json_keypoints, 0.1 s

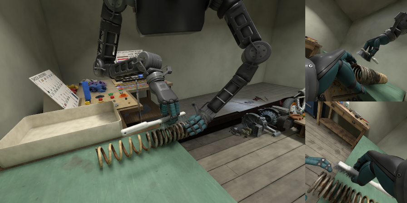R 366 -100 942, 4 1 -100, 96 27 4, 12, tips 15 32 124, 24 58 125, 7 59 125, -10 43 56. L 297 -27 859, 28 -94 -22, -84 -13 -52, 84, tips 15 3 124, 21 -96 125, 4 -97 125, -13 -97 122. Base. Camera 810 -206 1182, -93 11 -35, 14 99 -7
{"right": {"points": [361.3, -101.4, 1062.1, 351.0, -104.6, 941.5, 381.6, -95.8, 942.9], "thumb": [15.3, 31.8, 124.1], "index": [23.6, 58.2, 124.9], "middle": [7.0, 59.1, 124.9], "ring": [-10.1, 42.7, 55.6]}, "left": {"points": [263.7, 85.0, 885.2, 253.1, -34.0, 831.9, 341.1, -20.6, 886.7], "thumb": [15.1, 3.0, 124.3], "index": [20.6, -96.3, 125.2], "middle": [3.7, -96.6, 124.8], "ring": [-13.0, -97.0, 121.8]}, "base": [0.0, 0.0, 0.000]}

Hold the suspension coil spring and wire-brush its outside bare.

{"right": {"points": [360.9, -101.1, 1062.2, 356.3, -102.6, 941.9, 375.6, -97.2, 942.8], "thumb": [17.2, 48.8, 118.4], "index": [21.7, 49.0, 121.5], "middle": [6.1, 51.7, 121.4], "ring": [-10.0, 42.3, 55.6]}, "left": {"points": [263.4, 85.5, 885.0, 252.8, -33.5, 831.5, 340.8, -20.0, 886.3], "thumb": [15.2, 3.0, 124.2], "index": [20.8, -96.8, 125.4], "middle": [3.8, -96.9, 124.7], "ring": [-12.9, -97.1, 121.8]}}
